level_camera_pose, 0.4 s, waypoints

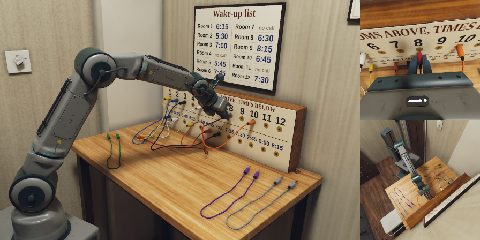R 184 338 1104, 56 65 50, 67 -1 -74, 12. Camera 497, 0 31 95, 100 -2 0
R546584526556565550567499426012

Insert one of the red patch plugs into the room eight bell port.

R550585529557564551567500426000
